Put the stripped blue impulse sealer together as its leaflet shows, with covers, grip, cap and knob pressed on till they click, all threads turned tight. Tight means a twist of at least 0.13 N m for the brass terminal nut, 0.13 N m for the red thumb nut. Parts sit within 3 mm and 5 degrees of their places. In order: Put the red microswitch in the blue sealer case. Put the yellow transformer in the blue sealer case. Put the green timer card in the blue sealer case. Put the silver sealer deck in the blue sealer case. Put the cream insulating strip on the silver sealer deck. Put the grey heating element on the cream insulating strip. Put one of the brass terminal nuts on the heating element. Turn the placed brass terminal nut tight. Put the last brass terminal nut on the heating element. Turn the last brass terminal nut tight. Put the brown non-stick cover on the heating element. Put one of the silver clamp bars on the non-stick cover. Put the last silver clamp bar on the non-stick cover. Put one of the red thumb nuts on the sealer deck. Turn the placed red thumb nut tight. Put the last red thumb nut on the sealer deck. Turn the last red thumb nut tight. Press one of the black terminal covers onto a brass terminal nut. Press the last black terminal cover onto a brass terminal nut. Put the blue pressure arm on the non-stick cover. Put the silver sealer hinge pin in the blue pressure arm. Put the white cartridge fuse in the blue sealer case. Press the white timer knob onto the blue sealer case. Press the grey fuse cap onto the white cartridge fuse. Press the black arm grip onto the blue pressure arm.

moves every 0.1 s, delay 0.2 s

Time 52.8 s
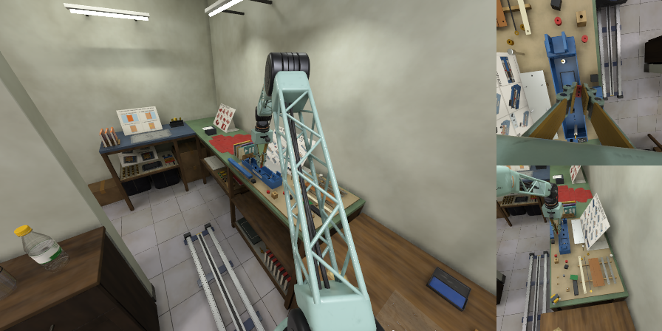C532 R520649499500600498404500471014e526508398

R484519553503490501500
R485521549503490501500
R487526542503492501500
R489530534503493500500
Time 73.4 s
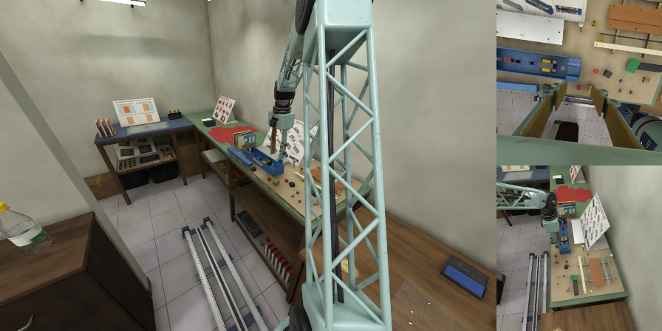C532 R541612466500600503553502415065e537473362

R516502448
R516506450
R515511453
R511517465
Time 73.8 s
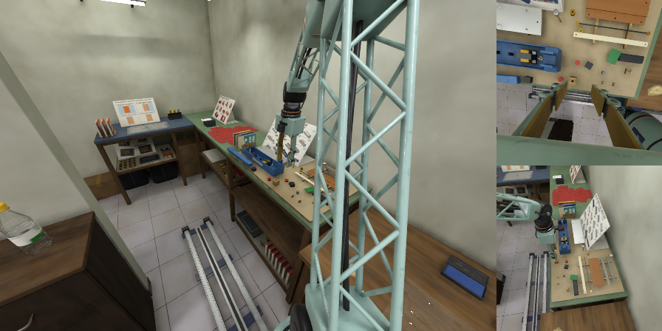C532 R547612444500600502553502415065e540463346

R507521478
R503520490
R501515497
R500509500
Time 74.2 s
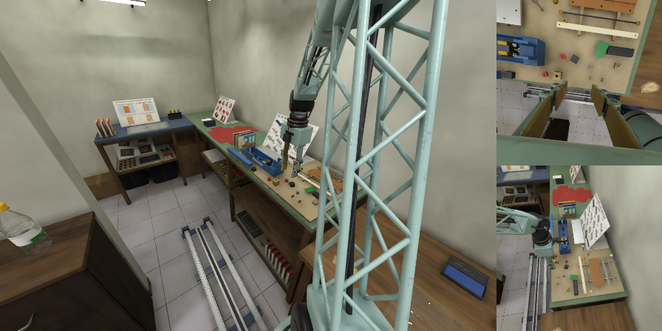C532 R551618432499600502553502415065e542459338

R500505501
hold
hold
R500500500
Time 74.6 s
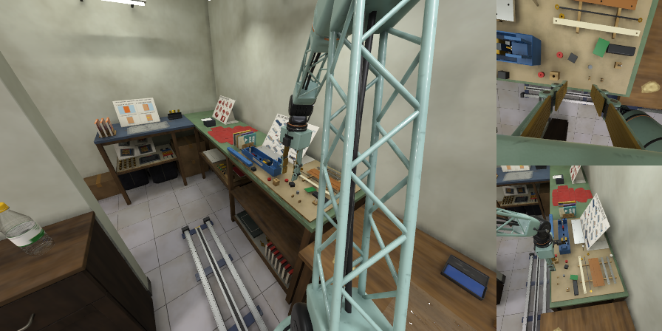C532 R551622431500600500553500415065e543461341

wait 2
B506500500
B515500500
B527500500
B538500500
B548500500
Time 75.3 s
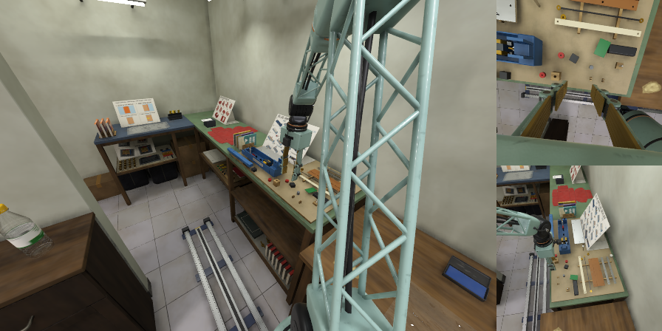C532 R551622431500600501553501415065e542461342

B556500500
B561500500
B565500501
B566500501
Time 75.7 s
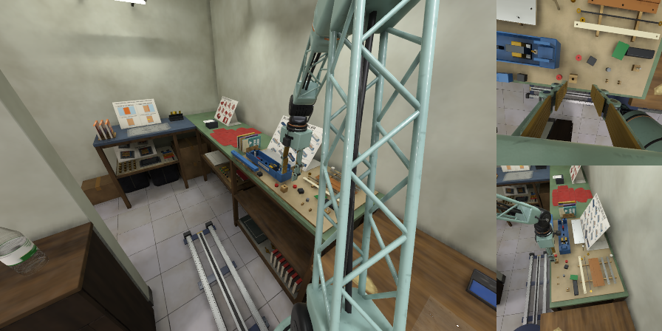C532 R551622431500600501553501415065e542461341

B565500500
B562500500
B558500500
B552500500
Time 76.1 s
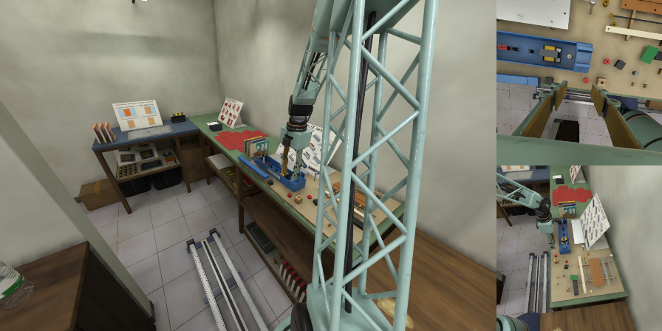C532 R551623431500600500553500415065e541461344

B543500500
B532500500
R500500499500500500500 B521500500
B510500500
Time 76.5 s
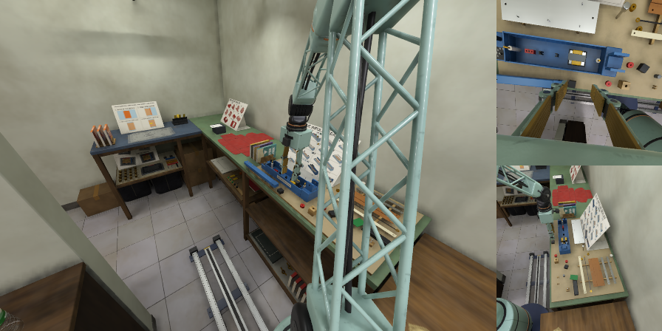C532 R551623431500600500553500415065e543461341

hold
hold
hold
hold
